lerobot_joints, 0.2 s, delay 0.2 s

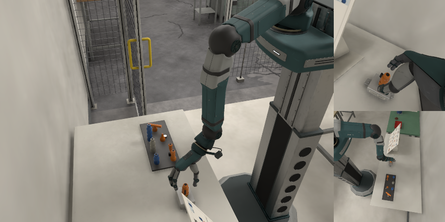R joints -24 95 89 -50 30, 503 230 857, 6 36 -93, 100 1 7, 61, tips 15 9 124, 21 85 126, 4 85 125. Torso joints 980. Camera 707 887 1740, -16 -78 -60, -98 22 -2
{"j1.pos": -24.0, "j2.pos": 95.4, "j3.pos": 88.6, "j4.pos": -49.6, "j5.pos": 29.9, "grip.pos": 64, "thumb_x.pos": 15.0, "thumb_y.pos": 8.7, "thumb_z.pos": 124.4, "index_x.pos": 20.8, "index_y.pos": 85.0, "index_z.pos": 125.7, "middle_x.pos": 4.4, "middle_y.pos": 85.3, "middle_z.pos": 125.4, "t1.pos": 980.2}

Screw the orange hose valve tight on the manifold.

{"j1.pos": -26.9, "j2.pos": 90.0, "j3.pos": 85.6, "j4.pos": -28.3, "j5.pos": -11.6, "grip.pos": 55, "thumb_x.pos": 15.0, "thumb_y.pos": 14.2, "thumb_z.pos": 124.4, "index_x.pos": 20.8, "index_y.pos": 79.9, "index_z.pos": 125.6, "middle_x.pos": 4.1, "middle_y.pos": 80.5, "middle_z.pos": 125.4, "t1.pos": 980.1}
